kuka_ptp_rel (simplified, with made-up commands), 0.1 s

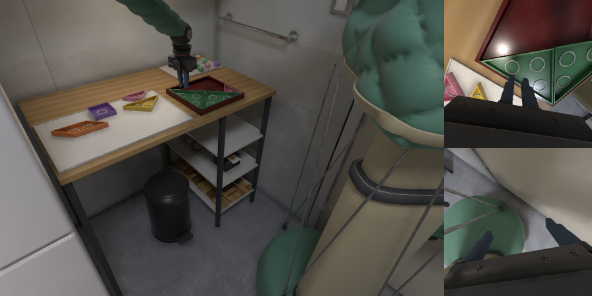R joints -50 7 -5 86 -14 -13 25, 23 -272 448, 40 -1 -92, -4 -100 -1, 110. L joints 42 91 -80 114 73 -56 1, 462 626 923, 0 -1 -100, -45 -89 1, 16. Torso joints 890. Base. Camera -589 511 1405, 79 -5 -62, -3 -100 4

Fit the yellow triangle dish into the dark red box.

L: PTP_REL {A1 -0.80, A2 1.50, A3 -0.23, A4 -1.85, A5 2.31, A6 1.81, A7 -7.47}
